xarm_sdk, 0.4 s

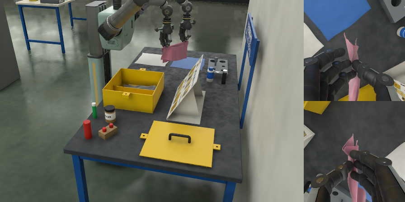R 425 -39 254, 0 -2 -100, -78 63 -1, 0, tips 0 -11 145, 23 1 145, 0 6 148, -23 -3 145. L 540 103 257, 1 0 -100, 77 -63 1, 0, tips 0 4 144, 23 -25 146, 0 -13 146, -23 -1 145. Base. Camera 834 -1980 912, -22 84 -49, 97 26 1
right.set_servo_cartesian([425.3, -38.6, 254.1, -179.5, -0.8, -129.0])
right.set_gripper_position(0)
right.move_thumb(0.0, -11.0, 145.1)
right.move_index(23.0, 1.0, 144.9)
right.move_middle(0.0, 6.1, 148.3)
right.move_ring(-23.0, -2.7, 145.2)
left.set_servo_cartesian([540.1, 102.9, 257.4, 179.5, -0.1, 50.7])
left.set_gripper_position(0)
left.move_thumb(0.0, 4.2, 143.8)
left.move_index(23.0, -25.1, 145.8)
left.move_middle(0.0, -13.2, 146.5)
left.move_ring(-23.0, -1.2, 144.9)
base.move(0.0, 0.0, 0.0)

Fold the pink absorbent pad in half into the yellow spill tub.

right.set_servo_cartesian([418.5, -35.3, 259.6, -180.0, -0.6, -131.5])
right.set_gripper_position(3)
right.move_thumb(0.0, -3.3, 141.8)
right.move_index(23.0, 0.2, 145.0)
right.move_middle(0.0, -2.6, 144.7)
right.move_ring(-23.0, -2.3, 144.5)
left.set_servo_cartesian([539.8, 104.1, 262.9, 179.7, -0.2, 48.2])
left.move_thumb(0.0, -0.6, 141.3)
left.move_index(23.0, -24.7, 145.7)
left.move_middle(0.0, -8.7, 144.9)
left.move_ring(-23.0, -0.9, 144.7)
